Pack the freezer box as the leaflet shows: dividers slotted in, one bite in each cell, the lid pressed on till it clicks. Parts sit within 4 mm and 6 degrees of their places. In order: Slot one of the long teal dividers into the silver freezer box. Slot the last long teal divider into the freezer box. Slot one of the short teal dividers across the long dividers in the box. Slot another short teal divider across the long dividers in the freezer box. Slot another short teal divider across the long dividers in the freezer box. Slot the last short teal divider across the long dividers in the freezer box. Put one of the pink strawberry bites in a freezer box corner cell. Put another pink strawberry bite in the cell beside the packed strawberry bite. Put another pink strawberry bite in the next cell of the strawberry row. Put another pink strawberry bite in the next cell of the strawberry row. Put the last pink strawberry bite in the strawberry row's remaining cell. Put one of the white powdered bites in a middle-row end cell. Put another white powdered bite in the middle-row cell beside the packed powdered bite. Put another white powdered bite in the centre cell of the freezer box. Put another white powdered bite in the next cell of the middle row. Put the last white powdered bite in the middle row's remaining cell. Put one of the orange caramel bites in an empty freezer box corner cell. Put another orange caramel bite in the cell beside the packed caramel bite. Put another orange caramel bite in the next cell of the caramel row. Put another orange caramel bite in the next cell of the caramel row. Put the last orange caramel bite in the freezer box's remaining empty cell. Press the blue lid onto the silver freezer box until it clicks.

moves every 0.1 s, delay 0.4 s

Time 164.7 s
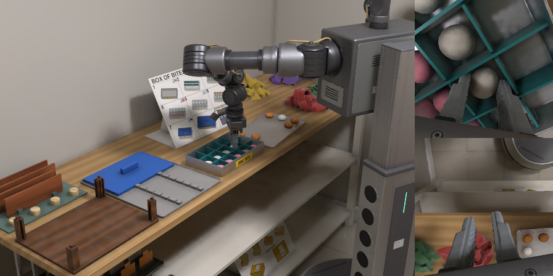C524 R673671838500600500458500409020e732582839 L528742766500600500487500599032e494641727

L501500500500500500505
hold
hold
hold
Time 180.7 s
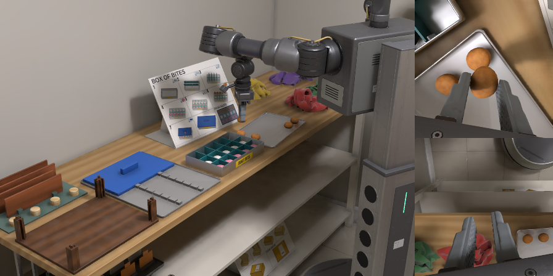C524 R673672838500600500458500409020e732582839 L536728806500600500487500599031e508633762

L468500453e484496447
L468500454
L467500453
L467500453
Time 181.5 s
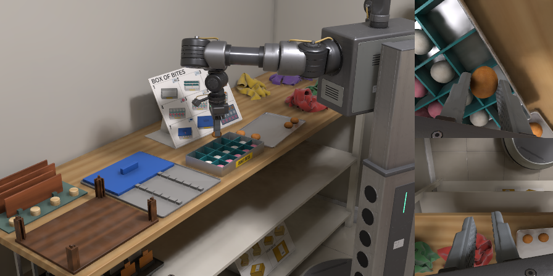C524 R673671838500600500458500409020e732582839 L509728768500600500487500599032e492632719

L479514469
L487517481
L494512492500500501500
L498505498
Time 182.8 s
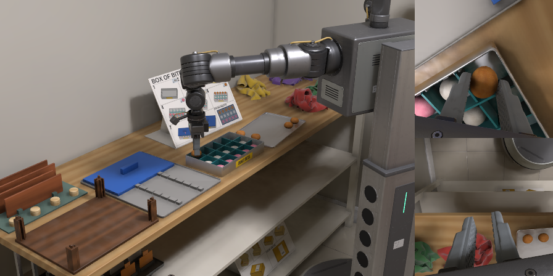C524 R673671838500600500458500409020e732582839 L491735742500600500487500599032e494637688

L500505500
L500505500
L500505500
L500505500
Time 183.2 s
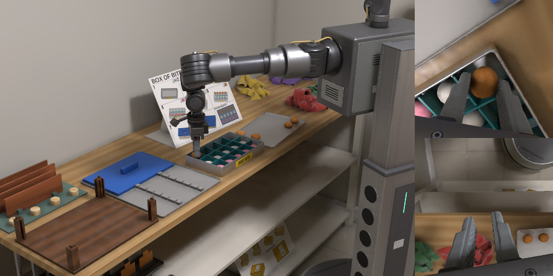C524 R673671838500600500458500409020e732582839 L491737742500600500487500599032e494638689

L500505500
L500505500
L500505500
L500505500
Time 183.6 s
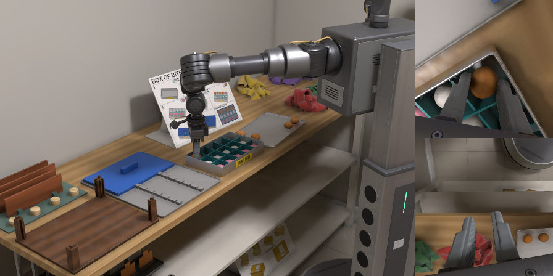C524 R673671838500600500458500409020e732582839 L491740742500600500487500599032e493638690

L501505500
hold
hold
hold
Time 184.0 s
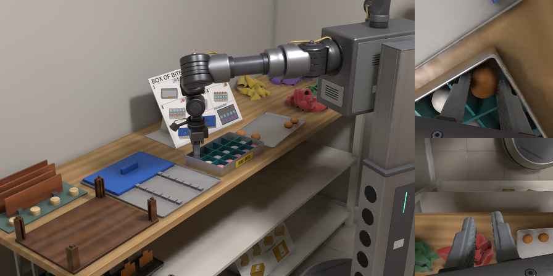C524 R673671838500600500458500409020e732582839 L491742742500600500487500599032e493639691

L500499500500500500505
hold
hold
hold
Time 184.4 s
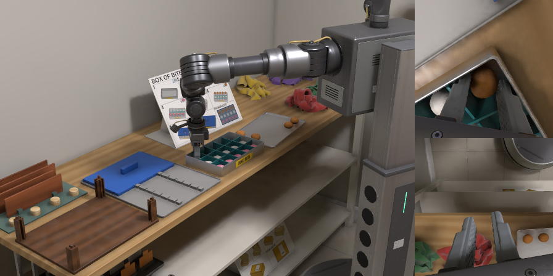C524 R673671838500600500458500409020e732582839 L491743742500600500487500599032e493639691

L500492499
L500478499
L508470507
L522474520
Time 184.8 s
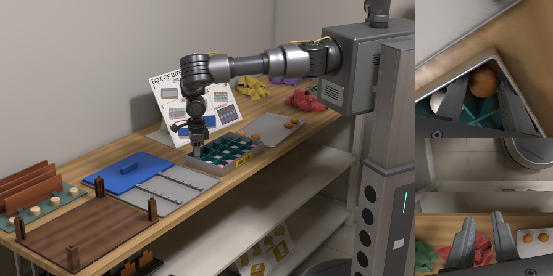C524 R673671838500600500458500409020e732582839 L491743742500600500487500599037e493639691

L533483531
L538493535
L541499537
L542501537e498499552
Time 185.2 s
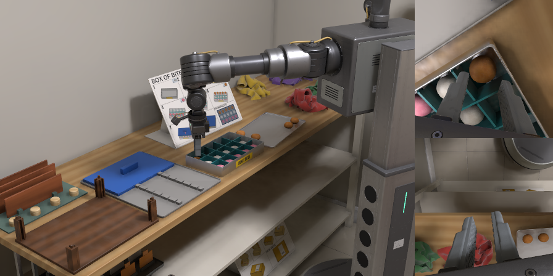C524 R673671838500600500458500409020e732582839 L493734744500600501487499599037e494637689

L542500537e501497555
L541499538
L541499537
L541500537
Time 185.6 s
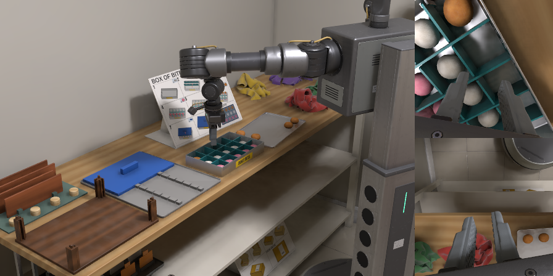C524 R673672838500600500458500409020e732582839 L509732758499600500487500599037e492637704

L541500537
L541501537e520500556
L541502537
L539504536
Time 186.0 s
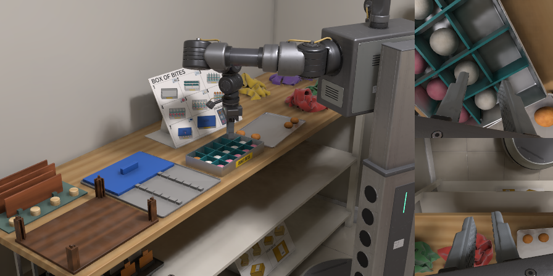C524 R673671838500600500458500409020e732582839 L526731774499600500487500599037e493636727

L533508530
L524513521
L513512511
L505506504
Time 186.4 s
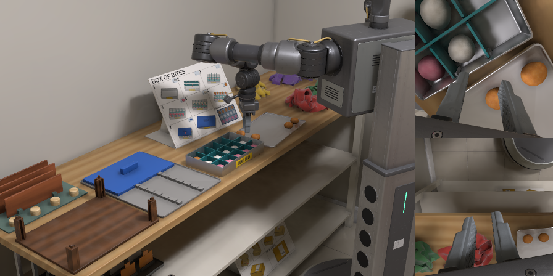C524 R673671838500600500458500409020e732582839 L543732789500600500487500599037e501637750

hold
hold
hold
L500508500500500500510
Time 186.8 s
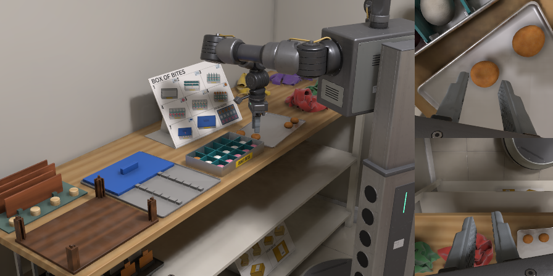C524 R673672838500600500458500409020e732582839 L551737797500600500487500599037e509641763

L500515500
L500517500
L500513500
L501507500
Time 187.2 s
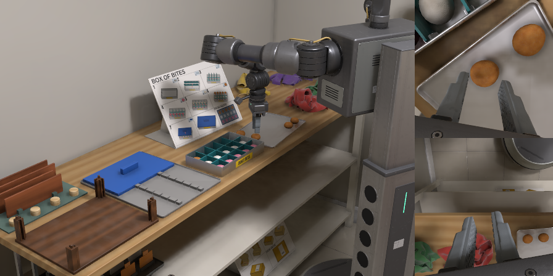C524 R673671838500600500458500409020e732582839 L552737797500600500487500599037e509641763

L501502500
hold
hold
hold
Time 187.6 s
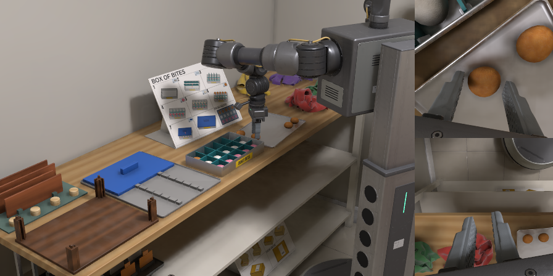C524 R673672838500600500458500409020e732582839 L552743797500600500487500599047e510646764

hold
L500500500500500500484
hold
hold
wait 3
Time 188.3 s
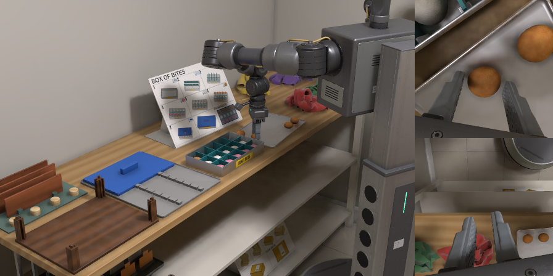C524 R673672838500600500458500409020e732582839 L552743797500600500487500599047e510646764

hold
hold
L499485500
L497470498
L487465489e486472483
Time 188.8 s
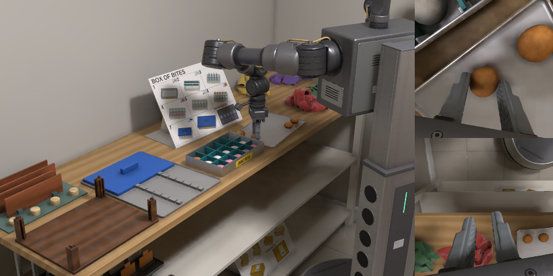C524 R673672838500600500458500409020e732582839 L552743797500600500487500599032e510646764

L475470477e479475471
L464480469e474481457
L459490465
L457497464
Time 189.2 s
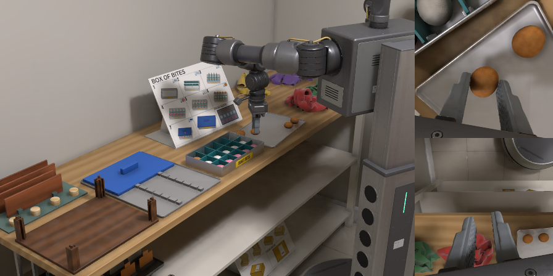C524 R673672838500600500458500409020e732582839 L551736797500600500487500599032e509642763

L458499465
L458499464
L458500464
L458500464
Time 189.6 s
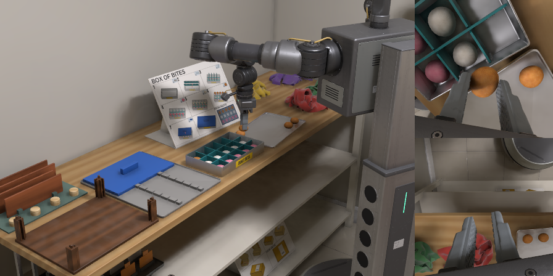C524 R673671838500600500458500409020e732582839 L536728784500600500487500599032e500634747

L458502465
L460505466e498500453
L463509468
L473513477
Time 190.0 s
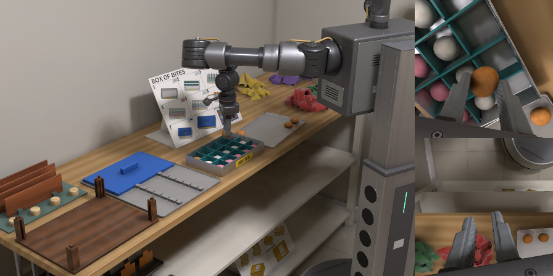C524 R673672838499600500458500409020e732582839 L519728769500600500487500599032e493635723

L483517486
L492512494
hold
L500500500
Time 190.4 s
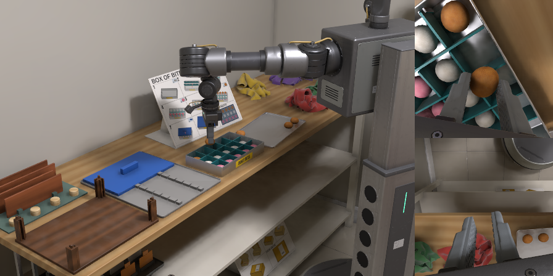C524 R673671838500600500458500409020e732582839 L503731755500600500487500599032e492635704

hold
hold
hold
hold
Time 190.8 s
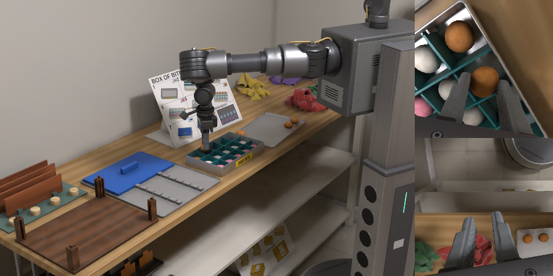C524 R672672838500600500458500409020e732582839 L499735753500600500487500599032e492637700

L500502500
L501504500
L500506500
L500506500
L500506500
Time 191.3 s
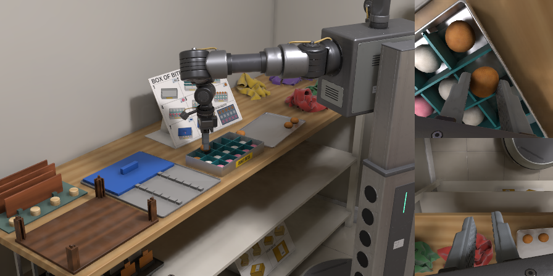C524 R673671838500600500458500409020e732582839 L500735753500600500487500599032e492637700

L500505500
L500505500
L501505500
L501505500
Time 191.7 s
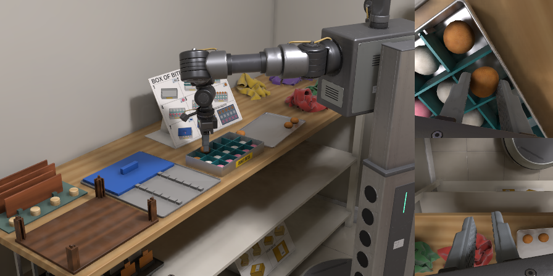C524 R673671838500600500458500409020e732582839 L500737753500600500487500599032e492638701

L500506499
L500506499
L500505500
L500505500
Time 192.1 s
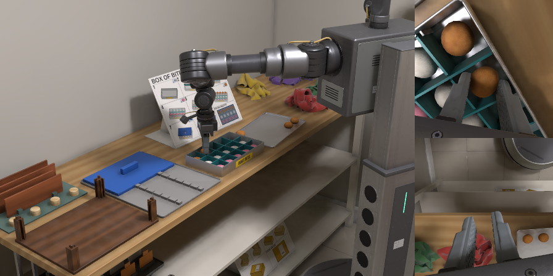C524 R673671838500600500458500409020e732582839 L500739753500600500487500599032e492639701

L500505500
hold
hold
hold
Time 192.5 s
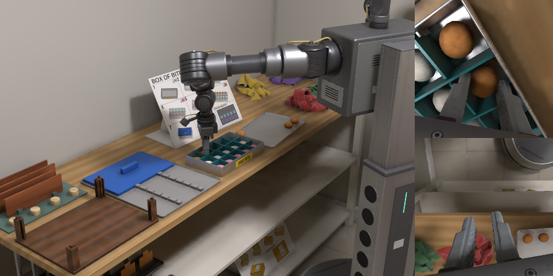C524 R673671838500600500458500409020e732582839 L500742753500600500487500599032e492640702

L500500500500500500505
hold
hold
hold
L501491500
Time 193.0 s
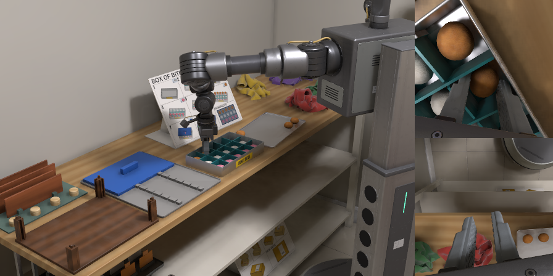C524 R673671838500600500458500409020e732582839 L500743753500600500487500599032e492641702

L501475500
L508468510
L520475527e498488526
L529486542e500492547
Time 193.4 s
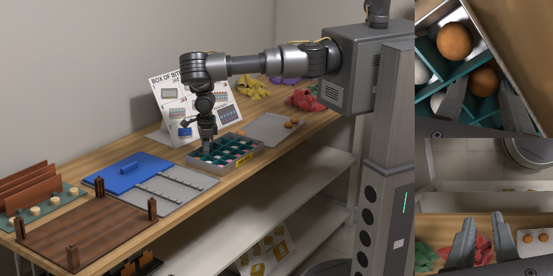C524 R673672838500600500458500409020e732582839 L500743753500600500487500599037e492641702

L532495548e501495556
L534499550
L535500549
L535500548
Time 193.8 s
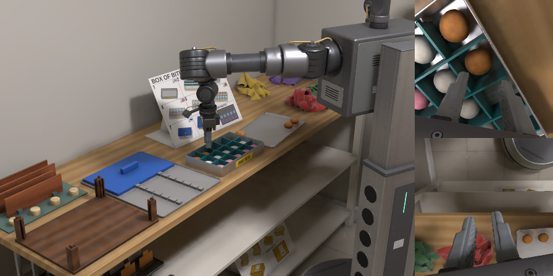C524 R673671837500600500458500409020e732582839 L503733758500600501487499599037e492637705

L534499548
L533501548
L533504548e524502553
L529508541
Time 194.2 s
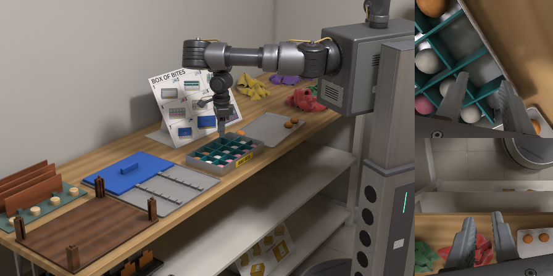C524 R673672838500600500458500409020e732582839 L517732778500600500487500599037e494636729

L521513529
L512513516
L504507506
hold
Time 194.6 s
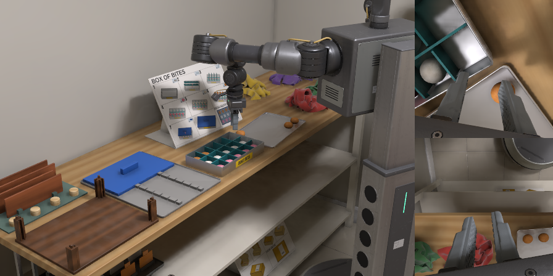C524 R673671838500600500458500409020e732582839 L531733798500600500487500599037e502637752

L500500500
hold
hold
hold
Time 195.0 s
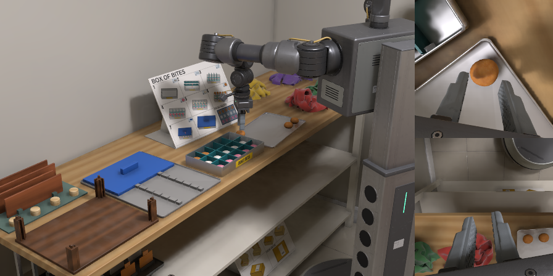C524 R673672838500600500458500409020e732582839 L537737806500600500487500599037e508640761

L500507500500500500510
L500514500
L500517500
L500513500
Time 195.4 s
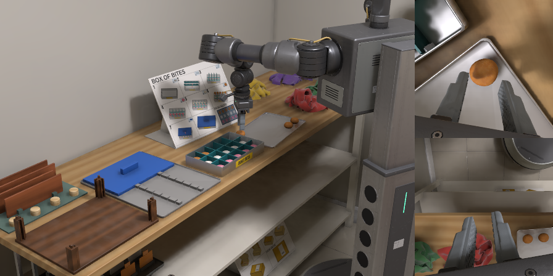C524 R673672838500600500458500409020e732582839 L537737806500600500487500599037e508640761

L500508500
hold
hold
hold
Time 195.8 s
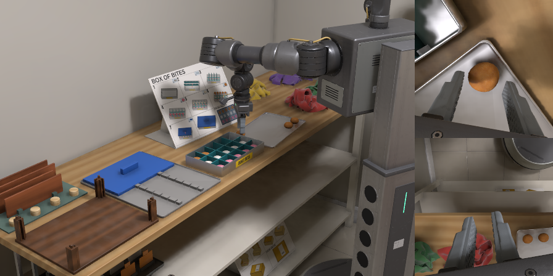C524 R673671838500600500458500409020e732582839 L537741806500600500487500599047e508643762

hold
L500499500500500500484
hold
hold
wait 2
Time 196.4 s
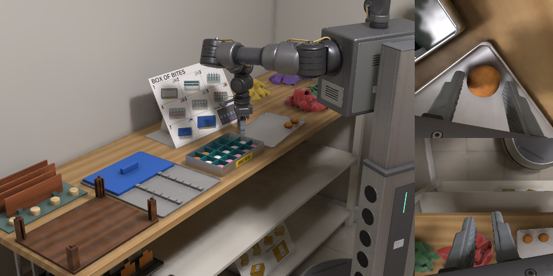C524 R673672838500600500458500409020e732582839 L537743806500600500487500599047e509645762

hold
hold
L500484499
L498468496
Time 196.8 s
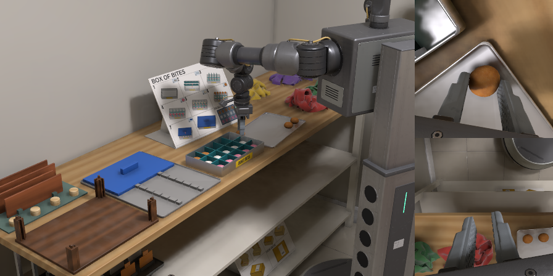C524 R673671838500600500458500409020e732582839 L537743806500600500487500599033e508644762

L488464482
L478471466e478478463
L470482456e475485453
L467491452e477491448
L466498450e479498444
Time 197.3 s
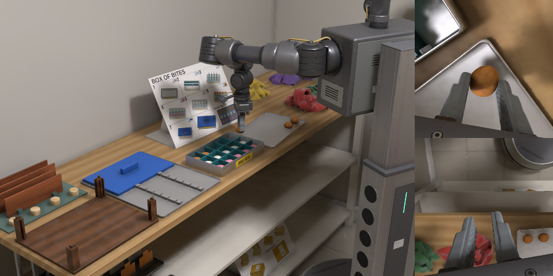C524 R673672838500600500458500409020e732582839 L536737806500600500487500599032e507641760

L466501451e483501443
L468504452e486500444
L470509454
L477514466
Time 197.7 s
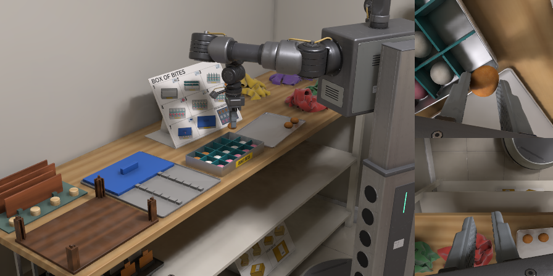C524 R673671838500600500458500409020e732582839 L525728790500600500487500599032e498634742

L485518478
L493513490
hold
hold
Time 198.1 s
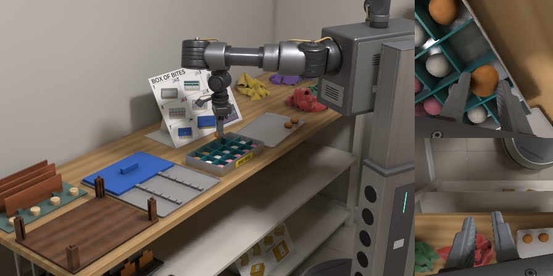C524 R673671838499600500458500409020e732582839 L512730770500600500487500599032e492635719

hold
hold
L500501501
L500504501
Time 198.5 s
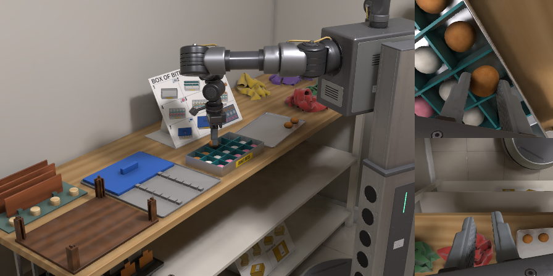C524 R672672838500600500458500409020e732582839 L508735764500600500487500599032e492637713

L501505501
L501505500
L500505500
L500506500
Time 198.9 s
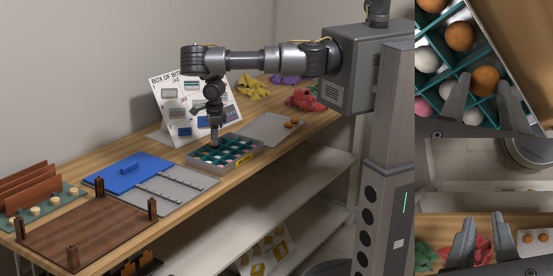C524 R673671838500600500458500409020e732582839 L508735764500600500487500599032e492637713

L500506500
L500506500
L500505500
L501505499
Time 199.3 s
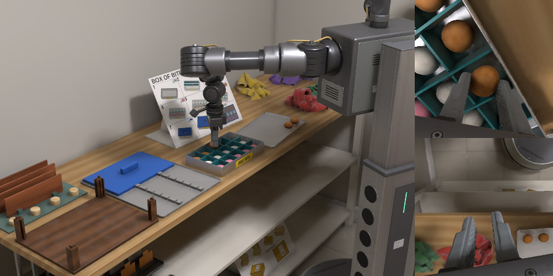C524 R673672838500600500458500409020e732582839 L508737764500600500487500599032e492638714

L501505499
L501505500
L500505500
L500506500
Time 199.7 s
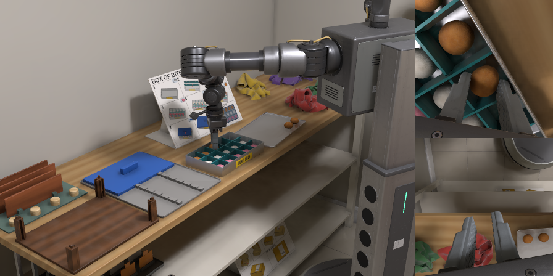C524 R673672838500600500458500409020e732582839 L508740764500600500487500599032e492640715

L500505500
hold
hold
L500500500500500500505
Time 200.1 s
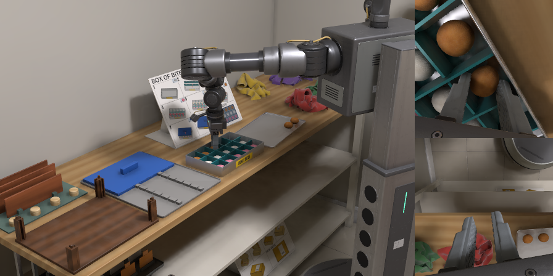C524 R673671838500600500458500409020e732582839 L509742764500600500487500599032e492641715

hold
hold
hold
L501497499
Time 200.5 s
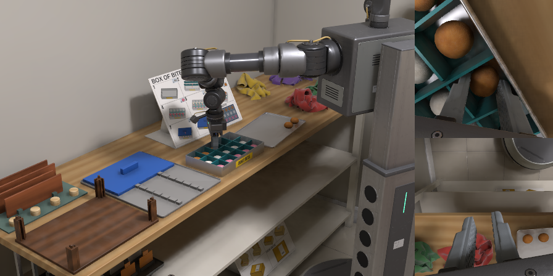C524 R673671838500600500458500409020e732582839 L509743764500600500487500599032e492641716

L501485500
L503472502
L515470511
L529477522e502487528
